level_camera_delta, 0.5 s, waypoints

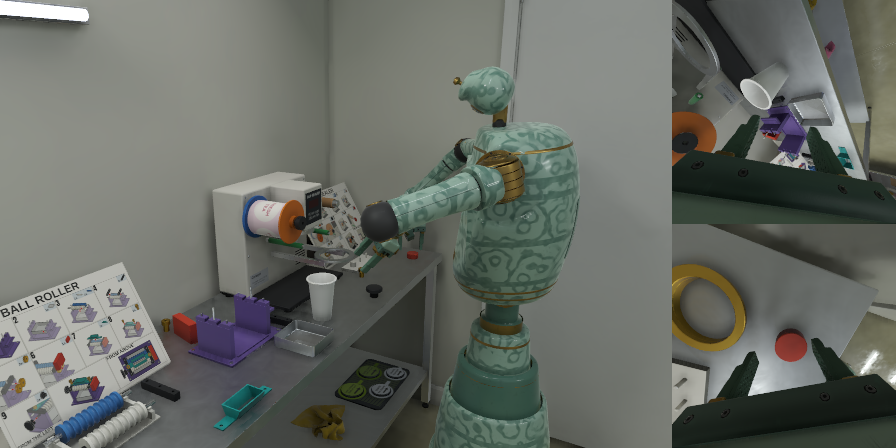R 306 714 2086, -1 100 0, 100 1 2, 74. L 72 533 1441, -62 77 17, 21 36 -91, 66. Base. Camera 1520, 0 28 96, 100 1 0

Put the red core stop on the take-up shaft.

R502503499500500500494 L500500500 B500500500
